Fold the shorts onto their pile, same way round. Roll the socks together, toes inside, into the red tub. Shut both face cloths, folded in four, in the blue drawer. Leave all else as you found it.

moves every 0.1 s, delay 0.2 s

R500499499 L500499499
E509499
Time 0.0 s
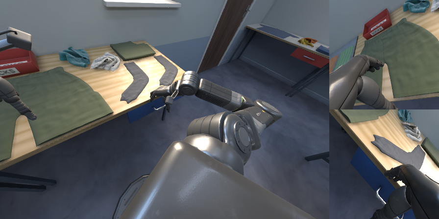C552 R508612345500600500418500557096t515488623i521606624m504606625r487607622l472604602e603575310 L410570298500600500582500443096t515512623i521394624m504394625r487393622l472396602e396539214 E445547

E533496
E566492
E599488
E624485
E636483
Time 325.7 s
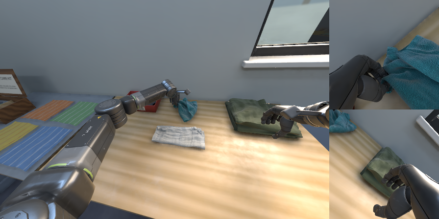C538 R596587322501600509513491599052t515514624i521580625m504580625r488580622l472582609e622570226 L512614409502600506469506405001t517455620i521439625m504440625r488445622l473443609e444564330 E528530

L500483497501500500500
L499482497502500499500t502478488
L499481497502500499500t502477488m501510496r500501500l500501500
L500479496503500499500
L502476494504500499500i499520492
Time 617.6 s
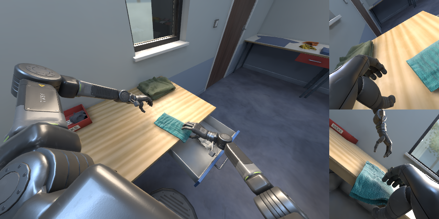C546 R536659349445575538439433543063t514508625i521586625m504586625r487587621l473589609e586612252 L469638387521598505437517424052t515487624i521420625m504420625r487420621l473417609e402547322 E528545

hold
hold
hold
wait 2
R501497498501500501500t501502500i500499500r500495500l500496500
R501496498t501509500i500495500m500498500r500493500l500493500
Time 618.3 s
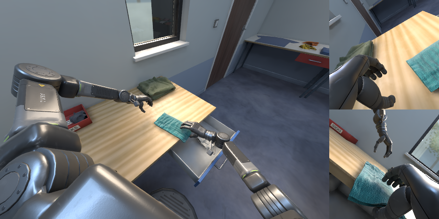C546 R534659351445575538439433542063t514508625i521586625m504586625r487587621l473589609e585612253 L469638387521598505437517424052t515487624i521420625m504420625r487420621l473417609e402547322 E528545

R502495498t500504500m500495500r500496500l500498500
R502495498t500506500i500496500m500497500r500496500l500496500
R502496498t501517497i500490499m500494499r500496500l500495500
R502496498501500501500t500504500i500496500m500496500l500497500
R502496498i500497500m500495500r500497500l500497500
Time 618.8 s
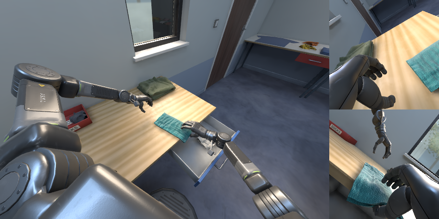C546 R535657350445574539439433542048t515517624i521579625m504581625r488579622l473581610e586612252 L469638387521598505437517424052t515487624i521420625m504420625r487420621l473417609e402547322 E528545

R502496498t499500500i500499500m500500501r500496500l500496500
R502497497t500507499i500496500m500499500r500496500
R502498497t500510499i500496500r500496500l500496500
R502498497t500501501m500495500r500497500l500499500
R502497498501500501500t500500501i500496500r500496500l500497500
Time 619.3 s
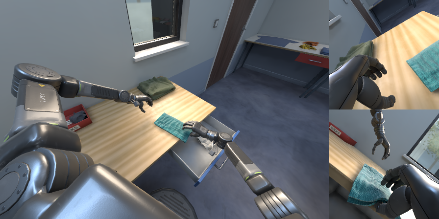C546 R536656349444573539440432542035t515525623i521573625m504578625r488574622l473576610e587612251 L469638387521598505437517424052t515487624i521420625m504420625r487420621l473417609e402547322 E528545

R502497498m500495500
R502498498t500503500i500496500m500495500r500495500l500497500
R502498498i500496500m500495500l500496500
R502498497t500505500i500496500m500495500r500495500
R502498497500500501500i500496500m500495500l500496500
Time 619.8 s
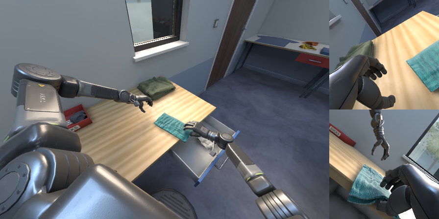C546 R537655349444572540440431541029t515525624i521568625m504571625r488568622l473572610e587612250 L469638387521598505437517424052t515487624i521420625m504420625r487420621l473417609e402547322 E528545

Rt500504500i500496500m500495500r500495500l500495500
R502499498t500504500i500496500m500495500r500497500l500495500
R502499498t500505499i500498500m500499500r500496500l500494500
R503500497501500501500t501516495i500493498m500496498r500496500l500495500
Rt500503500i500496500m500495500r500496500l500496500
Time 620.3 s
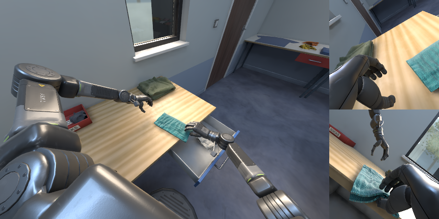C546 R537655348443572540441431541016t515531625i521562625m504563625r488562622l473565610e588613250 L469638387521598505437517424052t515487624i521420625m504420625r487420621l473417609e402547322 E528545

R502500497t500501501m500496500r500497500l500497500
R502499498i500498501m500497501r500495500l500495500
R503500498t500502500i500496500m500496500r500495500l500494500
R502500498501500501500t500504500i500495500m500495500r500495500l500494499
Rt500504500i500495500m500495500r500495500l500494499
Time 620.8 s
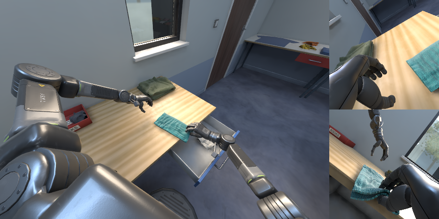C546 R538655348442571540442430541007t515536624i521558625m504559625r488556622l473558610e588613249 L469638387521598505437517424052t515487624i521420625m504420625r487420621l473417609e402547322 E528545

R500499499500500500500t500505500i500494500m500495500r500495500l500494500
R500497499499500498500t500506499i500493499m500494499r500495500
R499495499498500497500t500504499i500492498m500493499r500496500l500497500
R499493500498500497500t500504499i500492498m500493499e509492502
R498491501498500497500t500511497i499493498m501497498
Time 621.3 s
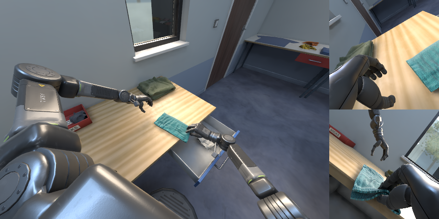C546 R539655348443572540441430541003t515536626i521554627m504553626r487549622l473550610e588613249 L469638387521598505437517424052t515487624i521420625m504420625r487420621l473417609e402547322 E528545

R498489501498500496500t502525491i498487495m501494496
R497487501498500496500t504538483i497480491m501491494
R496485501498500497500t505541480i497478490m501489494
R496484501498500497500
R498490500
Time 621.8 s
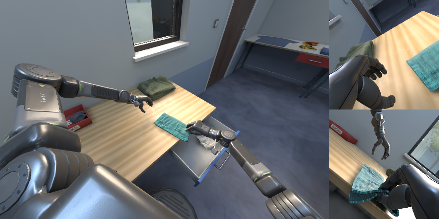C546 R537651348448577537437436544000t515537626i522553626m503552626r487547622l473549609e593609250 L469639387521598505437517424052t515487624i521420625m504420625r487420621l473417609e402547322 E528545

R500495500499500499500m501488494
hold
hold
hold
hold
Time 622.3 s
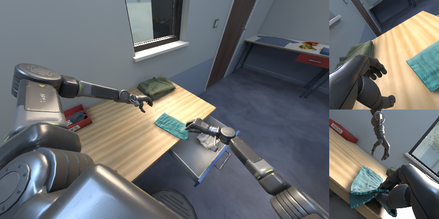C546 R537648349450579535435439545000t516537626i523553626m505552626r487547622l473549609e595606251 L469639387521598505437517424052t515487624i521420625m504420625r487420621l473417609e402547322 E528545

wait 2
R498491501499500498500
R495484502498500496500
R494480504497500495500
R494481503496500495500
R494480504496500495500e510475514
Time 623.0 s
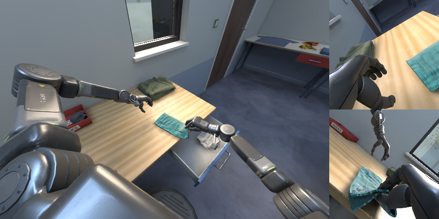C546 R535644350452581534433442546000t516537626i523553626m505552626r487547622l473549609e597604252 L469639387521598505437517424052t515487624i521420625m504420625r487420621l473417609e402547322 E528545

R493479504497500495500e509473515
R493479504497500495500
R493479504497500495500
R492478504497500495500
R491478504497500495500
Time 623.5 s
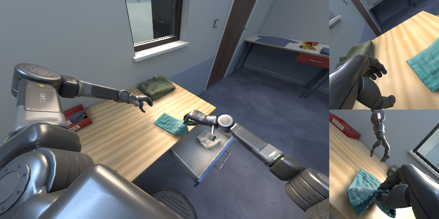C546 R532635352460587528429451550000t516537626i523552626m505552626r487547622l473549609e601592259 L469639387521598505437517424052t515487624i521420625m504420625r487420621l473417609e402547322 E528545

R490477505496501495500
R490477506496501495500
R490475506497501495500i496477490
R490476505497501495500t504540479e493468516
R490475505497501495500e491467516
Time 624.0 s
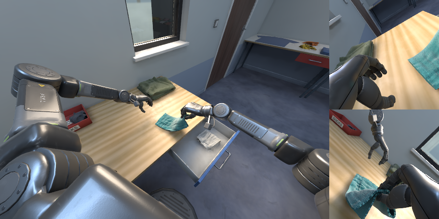C546 R527624355468592523425461554000t516537626i523552626m505552626r487547622l473549609e602577267 L469639387521598505437517424052t515487624i521420625m504420625r487420621l473417609e402547322 E528545

R490475506497501495500e489469515
R490476505497501496500e488472513
R490476505496501496500
R492475505497502496500
R492475505497503496500
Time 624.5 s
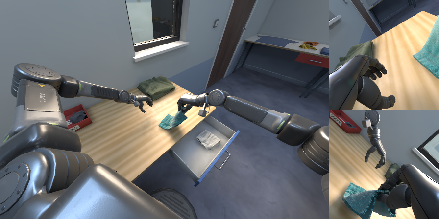C546 R522612358476595518423470557000t515537626i521552626m505551626r487547622l473549609e597562274 L469639387521598505437517424052t515487624i521420625m504420625r487420621l473417609e402547322 E528545

R492473504498504496500
R491472504497504497500
R492473504497504497500
R493476504497503497500
R494480502498503496500e486479504
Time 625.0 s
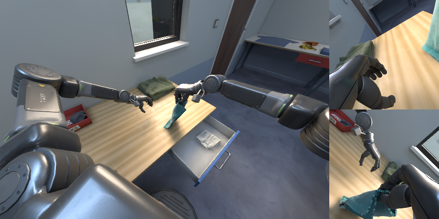C546 R518600361483598514425478563000t515537626i521552626m505551626r487547622l473549609e591549278 L469639387521598505437517424052t515487624i521420625m504420625r487420621l473417609e402547322 E528545

R496485500498505497500e488477502
R499489495498508498500e493476499
R501493491499512499500e497472495
R505494487500515499500e498464491
R507494483499515499500e495459489
